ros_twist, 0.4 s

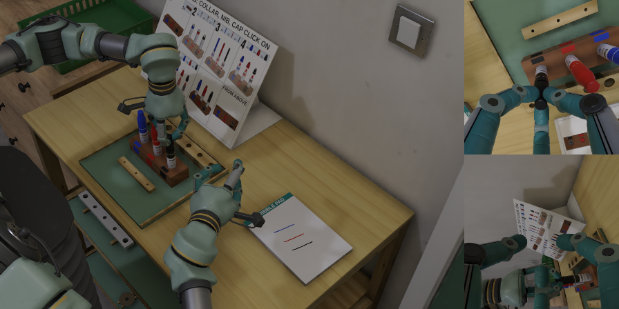R 513 -195 209, 84 51 -16, -38 36 -85, 39, tips 0 -28 146, 24 14 146, -24 14 146. L 518 27 147, 0 0 -100, -16 99 0, 8, tips 0 11 146, 10 -6 146, -12 -7 146. Base. Camera -2 -765 1065, 47 51 -72, 74 -67 1

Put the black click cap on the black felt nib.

right_twist: {linear: {x: -0.001, y: 0.000, z: 0.001}, angular: {x: 0.00, y: 0.00, z: 0.00}}
right_gripper: {position: 0.040}
right_thumb: {thumb_x: 0.000, thumb_y: 0.000, thumb_z: 0.000}
right_index: {index_x: 0.000, index_y: 0.000, index_z: 0.000}
right_middle: {middle_x: 0.000, middle_y: 0.000, middle_z: 0.000}
left_twist: {linear: {x: -0.002, y: 0.000, z: -0.030}, angular: {x: 0.00, y: 0.00, z: 0.00}}
left_gripper: {position: 0.000}
left_thumb: {thumb_x: 0.000, thumb_y: 0.000, thumb_z: 0.000}
left_index: {index_x: 0.000, index_y: -0.003, index_z: 0.000}
left_middle: {middle_x: 0.000, middle_y: 0.000, middle_z: 0.000}
cmd_vel: {linear: {x: 0.000, y: 0.000}, angular: {z: 0.000}}
